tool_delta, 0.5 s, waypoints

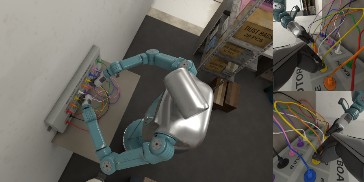R -163 1164 567, -72 63 28, -36 0 -93, 0, tips 17 38 125, 16 52 126, 7 44 66. L -222 1156 431, -73 61 30, -38 0 -92, 0, tips 19 -37 124, 16 -56 126, 7 -44 67. Base. Camera 1346, 12 91 40, 99 -14 0

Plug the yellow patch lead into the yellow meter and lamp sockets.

R489495510501498500500t500515495i503485494m500501497 L494504510499499500500t497491497i501511496m500500500 B501500500
